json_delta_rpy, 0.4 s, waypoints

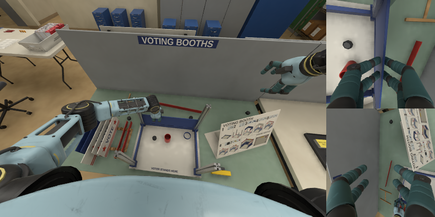R 487 -398 541, 52 -7 -85, -85 0 -52, 56, tips 19 -37 131, 19 36 131, -19 36 131, -19 -36 131. L 499 67 167, 18 -7 -98, 98 0 18, 0, tips 18 8 129, 19 -5 129, -19 -6 129, -19 7 130. Base. Camera 124 3 842, 55 4 -83, 7 -100 0

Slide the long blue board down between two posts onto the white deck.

{"right": {"position": {"x": 0.8, "y": 0.6, "z": 0.2}, "rotation": {"roll": 0.1, "pitch": 0.0, "yaw": 0.0}, "thumb": {"thumb_x": 0.0, "thumb_y": -0.5, "thumb_z": 0.0}, "index": {"index_x": 0.0, "index_y": 0.2, "index_z": -0.1}, "middle": {"middle_x": 0.0, "middle_y": 0.1, "middle_z": -0.1}, "ring": {"ring_x": 0.0, "ring_y": -0.8, "ring_z": 0.0}}, "left": {"position": {"x": 0.3, "y": 0.0, "z": -0.9}, "rotation": {"roll": -0.2, "pitch": 0.0, "yaw": 0.1}, "grip": 0.06, "thumb": {"thumb_x": 0.0, "thumb_y": 4.7, "thumb_z": 0.2}, "index": {"index_x": 0.0, "index_y": -4.9, "index_z": 0.6}, "middle": {"middle_x": 0.0, "middle_y": -4.9, "middle_z": 0.3}, "ring": {"ring_x": 0.0, "ring_y": 4.7, "ring_z": 0.2}}, "base": {"forward": 0.4, "left": -0.2, "turn_left": 0.0}}
